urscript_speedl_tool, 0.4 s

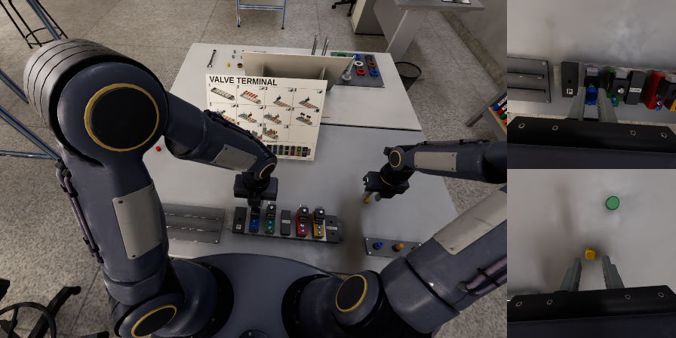R 402 692 339, 0 100 0, 99 0 -10, 32. L 5 615 281, 0 100 0, 99 0 -10, 17. Base. Head 6 57. Camera 737, 0 84 55, 100 0 0

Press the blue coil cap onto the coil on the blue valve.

speedl(in_tool([0.001, -0.001, 0.009, 0.00, 0.00, 0.00]), a=5) # right
rq_move(182) # right
speedl(in_tool([0.001, -0.001, 0.004, 0.00, 0.00, 0.00]), a=5) # left
rq_move(255) # left
set_base([0.000, 0.000, 0.000])
set_head([0.00, 0.00])
